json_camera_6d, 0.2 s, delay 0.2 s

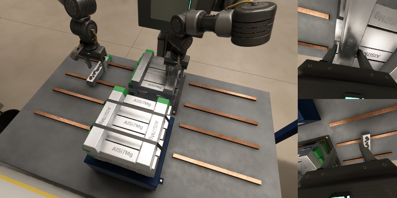R -246 -151 798, -1 56 83, -95 -26 16, 70. L 128 -128 861, -2 56 83, -95 -26 15, 60. Base. Camera 788, 2 -56 -83
{"right": {"position": [-0.246, -0.151, 0.798], "rotation": [-0.301, 0.788, -0.537, -0.953, -0.258, 0.157], "gripper": 0.070}, "left": {"position": [0.128, -0.128, 0.861], "rotation": [-0.300, 0.789, -0.536, -0.954, -0.260, 0.152], "gripper": 0.060}, "base": [0.000, 0.000, 0.000]}

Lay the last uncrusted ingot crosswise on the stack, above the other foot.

{"right": {"position": [-0.246, -0.150, 0.798], "rotation": [-0.301, 0.788, -0.537, -0.953, -0.258, 0.157], "gripper": 0.070}, "left": {"position": [0.128, -0.130, 0.858], "rotation": [-0.300, 0.791, -0.533, -0.954, -0.259, 0.153], "gripper": 0.070}, "base": [0.000, 0.000, 0.000]}
